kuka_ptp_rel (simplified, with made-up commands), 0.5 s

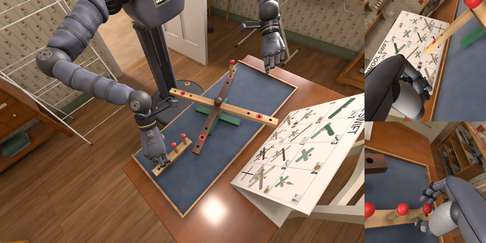R joints 65 68 -84 94 40 -56 73, 578 -443 86, 3 -2 -100, 88 -47 4, 31, tips 15 24 124, 24 70 125, 6 70 125, -10 40 65, -22 39 59. L joints 73 44 -90 96 53 -26 11, 629 100 141, 37 -9 -92, -55 78 -30, 0, tips 21 -44 80, 18 -48 124, 6 -44 75, -10 -40 67, -22 -39 60. Torso joints 676. Base. Camera 835 -472 659, -47 26 -85, 66 73 -14

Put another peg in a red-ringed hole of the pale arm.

R: PTP_REL {A1 -1.91, A2 -0.86, A3 -0.34, A4 -1.35, A5 -1.80, A6 1.72, A7 1.52}
R: GRIP(31.7)
R: SET_thumb({thumb_x 0.0, thumb_y -5.5, thumb_z 1.6})
R: SET_index({index_x 0.5, index_y 2.1, index_z 1.5})
R: SET_middle({middle_x 0.0, middle_y 2.0, middle_z 1.3})
R: SET_ring({ring_x -0.2, ring_y 0.0, ring_z 2.0})
R: SET_little({little_x 0.1, little_y -0.5, little_z 2.0})
